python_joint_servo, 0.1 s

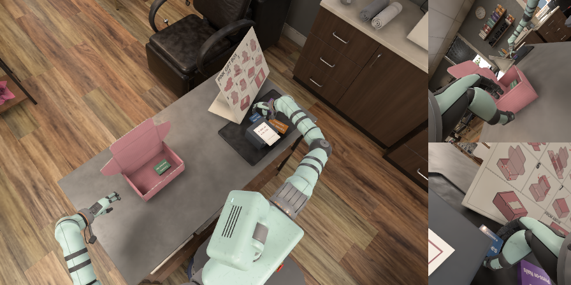R joints 8 78 -4 69 118 -58 -7, 454 -608 18, 1 17 -98, 100 -3 0, 47, tips 13 7 105, 18 66 106, 3 67 105. L joints 47 53 -20 82 141 -88 -37, 538 216 129, 7 -42 -90, -15 89 -43, 40, tips 13 -13 105, 18 -65 105, 3 -65 105. Torso joints 238. Base. Camera 76 171 1252, 30 -35 -89, -70 -71 4
right.servo_j([0.139, 1.359, -0.067, 1.198, 2.066, -1.015, -0.120])
right.gripper.move(0.047)
right.move_thumb(0.013, 0.007, 0.105)
right.move_index(0.018, 0.066, 0.106)
right.move_middle(0.003, 0.067, 0.105)
left.servo_j([0.813, 0.933, -0.347, 1.425, 2.456, -1.532, -0.639])
left.gripper.move(0.040)
left.move_thumb(0.013, -0.013, 0.105)
left.move_index(0.018, -0.065, 0.105)
left.move_middle(0.003, -0.065, 0.105)
torso.move(0.238)
base.move(0.000, 0.000, 0.000)

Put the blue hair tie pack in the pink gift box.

right.gripper.move(0.031)
right.move_thumb(0.013, 0.014, 0.104)
right.move_index(0.018, 0.064, 0.105)
right.move_middle(0.003, 0.064, 0.104)
left.move_middle(0.003, -0.064, 0.106)
